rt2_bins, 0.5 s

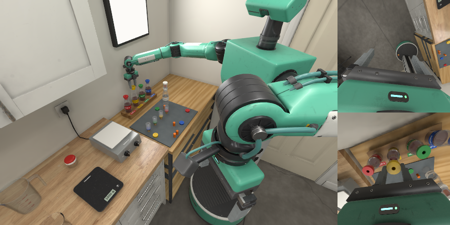R 615 -653 232, 0 0 -100, -84 -54 0, 39. L 541 450 589, 0 0 -100, 0 -100 0, 110. Base. Camera 689 583 932, -23 -74 -64, -95 30 -1

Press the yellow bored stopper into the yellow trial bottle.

0 128 127 106 128 128 128 186 128 128 128 128 128 128 0 128 128 128
